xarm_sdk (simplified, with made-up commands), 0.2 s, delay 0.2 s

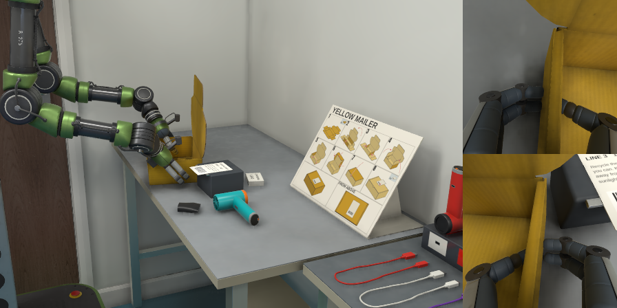R 479 -227 816, 63 -5 -77, -8 -100 0, 9, tips 0 -14 129, 12 12 131, -12 13 131. L 549 27 818, 50 -11 -86, -25 -97 -2, 5, tips 0 20 125, 12 -2 127, -12 -2 129. Base. Camera -79 -1746 1429, 41 86 -31, 90 -43 0
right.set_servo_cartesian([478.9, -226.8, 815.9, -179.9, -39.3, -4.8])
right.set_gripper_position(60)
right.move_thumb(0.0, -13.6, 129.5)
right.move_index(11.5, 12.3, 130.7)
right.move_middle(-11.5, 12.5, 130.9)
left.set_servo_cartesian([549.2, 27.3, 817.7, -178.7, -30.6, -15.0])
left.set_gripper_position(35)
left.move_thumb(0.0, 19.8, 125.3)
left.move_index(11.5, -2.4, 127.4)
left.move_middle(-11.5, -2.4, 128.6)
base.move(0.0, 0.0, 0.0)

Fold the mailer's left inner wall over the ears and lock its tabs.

right.set_servo_cartesian([479.1, -226.0, 812.2, -180.7, -40.0, -4.8])
right.set_gripper_position(45)
right.move_thumb(0.0, -11.9, 129.3)
right.move_index(11.5, 10.7, 130.5)
right.move_middle(-11.5, 12.6, 130.8)
left.set_servo_cartesian([551.2, 27.4, 818.4, -173.4, -28.8, -15.0])
left.set_gripper_position(0)
left.move_thumb(0.0, 16.7, 124.6)
left.move_index(11.5, 1.1, 127.4)
left.move_middle(-11.5, 2.1, 127.0)
base.move(0.1, 0.1, 0.0)
